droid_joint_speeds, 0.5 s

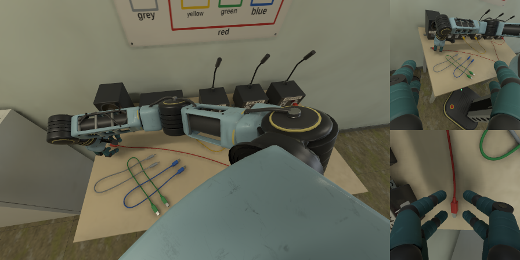R joints 64 -3 -72 60 41 -98 -69, 543 -9 48, 18 -26 -95, -55 78 -32, 24, tips 19 -20 131, 19 20 131, -19 20 131, -19 -20 131. L joints 88 119 -70 126 -26 73 -132, 325 297 361, 31 -81 -49, -81 -49 31, 112, tips 19 66 131, 19 -66 131, -19 -66 131, -19 66 131. Torso joints 650. Base. Head -45 56. Camera 103 -48 578, 39 -40 -83, -71 -71 0

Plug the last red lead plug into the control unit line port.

[-0.02, 0.00, -0.02, 0.00, -0.01, 0.03, -0.01, 0.87, 0.000, 0.009, -0.001, 0.000, -0.007, 0.000, 0.000, -0.011, 0.000, 0.000, 0.011, 0.000, 0.00, 0.00, 0.00, 0.00, 0.00, 0.00, 0.00, 0.00, 0.000, 0.000, 0.000, 0.000, 0.000, 0.000, 0.000, 0.000, 0.000, 0.000, 0.000, 0.000, 0.000, 0.000, 0.000, 0.000, 0.00, 0.00]
